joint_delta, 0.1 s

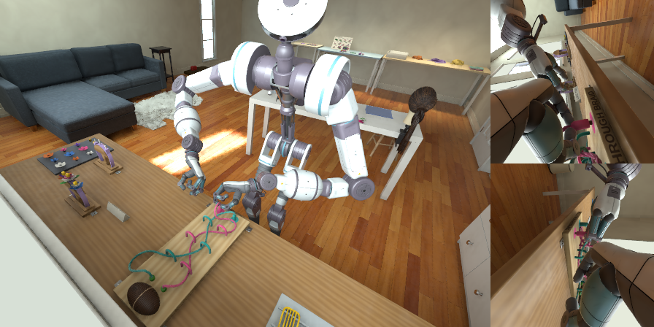R joints 17 70 -41 129 -3 -14 -15, 506 -222 60, 82 -1 -57, 1 100 0, 18, tips 24 31 133, 25 85 135, 9 54 93. L joints 13 31 -45 127 -16 -24 -37, 485 -41 62, 92 -5 -39, 0 99 -15, 0, tips 23 -43 133, 27 -67 135, 9 -54 87. Torso joints 500. Base. Camera 1014 422 813, -69 -43 -59, -57 82 5

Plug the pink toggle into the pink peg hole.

R503500498499502500499501t500500500i500500500m500500500 L497499502490498510502500t504476487i505522486m500500496 B500500500
